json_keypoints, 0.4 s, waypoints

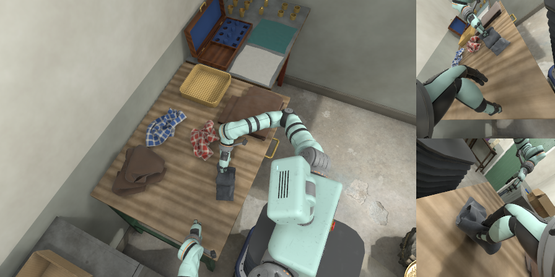R 424 -165 858, -1 6 -100, -15 99 6, 2, tips 13 28 105, 17 42 105, 7 43 105. L 390 161 892, 0 0 -100, -47 88 0, 58, tips 13 -4 105, 17 -75 106, 4 -75 105. Base. Camera 175 356 2148, 27 -43 -86, -89 -45 -5
{"right": {"points": [425.4, -172.1, 978.0, 426.1, -175.7, 857.6, 422.8, -153.7, 859.0], "thumb": [12.5, 27.9, 104.9], "index": [17.4, 41.8, 105.2], "middle": [6.7, 43.5, 104.9]}, "left": {"points": [390.4, 161.0, 1011.7, 371.9, 195.8, 891.8, 408.4, 126.5, 891.6], "thumb": [12.7, -3.9, 104.8], "index": [17.4, -74.6, 105.6], "middle": [3.5, -75.0, 105.3]}, "base": [0.0, 0.0, 0.000]}

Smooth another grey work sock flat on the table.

{"right": {"points": [413.6, -130.3, 987.0, 420.0, -159.9, 870.4, 416.3, -140.5, 867.0], "thumb": [17.4, 62.0, 87.1], "index": [15.5, 19.7, 92.6], "middle": [4.3, 32.6, 98.5]}, "left": {"points": [390.3, 161.2, 1011.7, 371.9, 195.7, 891.8, 408.2, 127.0, 891.7], "thumb": [12.8, -4.0, 104.8], "index": [17.8, -74.5, 105.6], "middle": [3.5, -75.2, 105.3]}, "base": [0.1, 0.2, 0.000]}
